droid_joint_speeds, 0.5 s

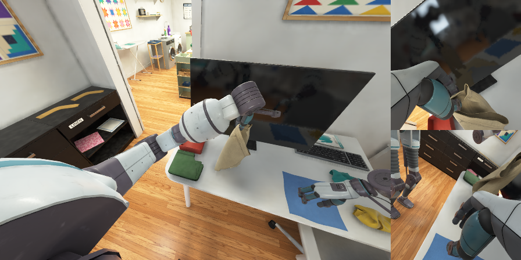R joints 56 67 -70 94 112 -65 -83, 532 -367 420, 0 0 -100, -11 99 0, 43, tips 21 26 153, 30 90 155, 6 90 154. L joints 54 23 -44 119 19 -111 56, 631 40 657, 5 1 -100, -99 -12 -5, 0, tips 24 -53 151, 30 -73 155, 6 -70 153. Torso joints 570. Base. Head 25 43. Camera 100 36 1080, 66 31 -68, 43 -90 0

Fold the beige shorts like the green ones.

[0.00, 0.00, 0.00, 0.01, 0.00, 0.00, 0.00, 0.64, 0.000, 0.000, 0.000, 0.000, 0.000, 0.000, 0.000, 0.000, 0.000, 0.11, -0.06, -0.01, -0.31, 0.01, 0.19, -0.08, 1.00, 0.000, 0.000, 0.000, 0.000, 0.000, 0.000, 0.000, 0.000, 0.000, -0.001, 0.000, 0.000, 0.000, 0.00, 0.00]
